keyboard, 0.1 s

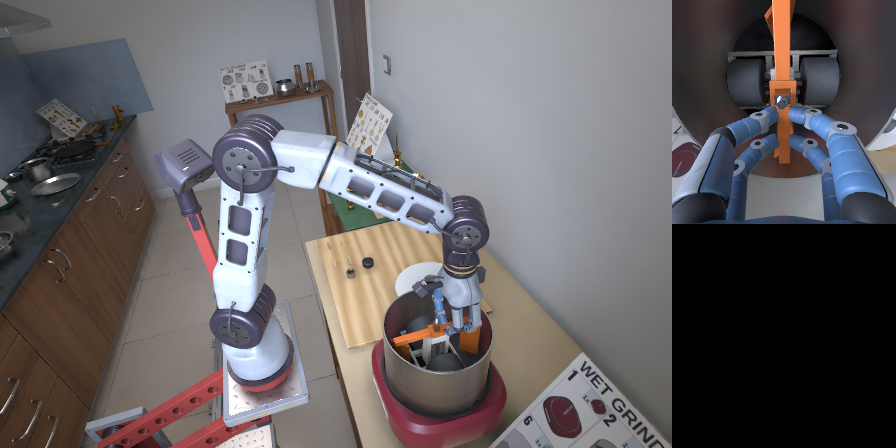R 170 639 527, -1 100 -1, -25 1 97, 7, tips 18 -12 146, 18 12 146, -18 11 146, -18 -12 146. Base. Camera 870, -7 56 82, 99 12 0

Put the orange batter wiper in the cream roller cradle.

> x7 thumb 0 -11 5 index 0 17 11 middle 0 16 10 ring 0 -17 10
